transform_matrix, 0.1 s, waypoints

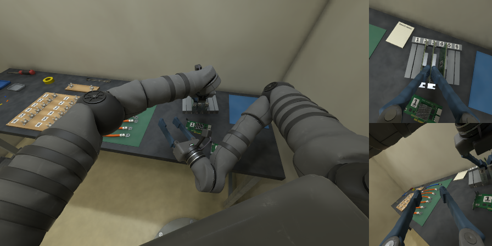R 460 -90 135, 97 23 1, 21 -88 -43, 51. L 606 -279 76, 53 -17 -83, -32 -95 -1, 0. Camera 92 -25 572, 61 -21 -77, -33 -94 0
right matrix: 0.088 0.209 0.974 0.460 -0.420 -0.879 0.226 -0.090 0.903 -0.429 0.010 0.135; gripper: 0.051
left matrix: 0.787 -0.321 0.527 0.606 -0.270 -0.947 -0.172 -0.279 0.555 -0.007 -0.832 0.076; gripper: 0.000

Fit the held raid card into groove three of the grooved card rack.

right matrix: 0.086 0.208 0.974 0.460 -0.421 -0.879 0.225 -0.090 0.903 -0.429 0.012 0.134
left matrix: 0.784 -0.320 0.533 0.607 -0.274 -0.947 -0.165 -0.279 0.557 -0.016 -0.830 0.074; gripper: 0.014
